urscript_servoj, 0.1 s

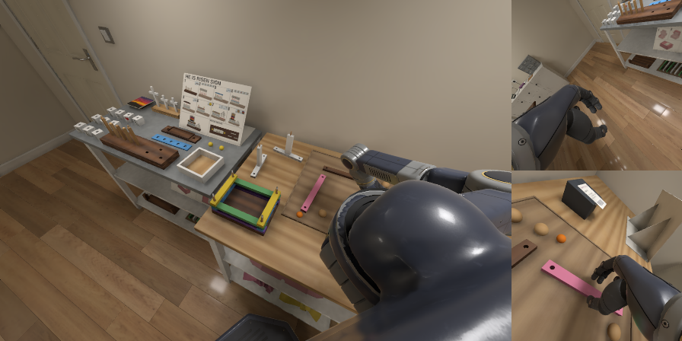R joints 99 82 -114 81 61 -94 142, 192 -621 45, -1 0 -100, -88 -47 1, 32, tips 15 23 124, 24 70 125, 7 70 125, -10 40 66, -21 39 60. L joints 87 56 -49 118 58 -102 12, 386 410 251, 0 0 -100, -99 -17 0, 32, tips 15 -23 124, 23 -70 125, 7 -70 125, -10 -40 66, -22 -39 59. Torso joints 609. Base. Head -34 46. Camera 98 -46 651, 57 -39 -72, -56 -83 0
servoj([1.7241, 1.4354, -1.9935, 1.4191, 1.0623, -1.6354, 2.4728]) # right
rq_move(170) # right
set_thumb([0.015, 0.023, 0.124]) # right
set_index([0.024, 0.070, 0.125]) # right
set_middle([0.007, 0.070, 0.125]) # right
set_ring([-0.010, 0.040, 0.066]) # right
set_little([-0.021, 0.039, 0.060]) # right
servoj([1.5168, 0.9798, -0.8577, 2.0523, 1.0093, -1.7757, 0.2168]) # left
rq_move(171) # left
set_thumb([0.015, -0.023, 0.124]) # left
set_index([0.023, -0.070, 0.125]) # left
set_middle([0.007, -0.070, 0.125]) # left
set_ring([-0.010, -0.040, 0.066]) # left
set_little([-0.022, -0.039, 0.059]) # left
set_torso([0.609])
set_base([0.000, 0.000, 0.0000])
set_head([-0.6001, 0.8044])

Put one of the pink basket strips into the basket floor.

servoj([1.7146, 1.4074, -2.0055, 1.3938, 1.0433, -1.6176, 2.4769]) # right
set_index([0.024, 0.071, 0.126]) # right
rq_move(169) # left
set_middle([0.006, -0.071, 0.125]) # left
set_little([-0.021, -0.039, 0.058]) # left
set_base([0.000, 0.000, 0.0002])
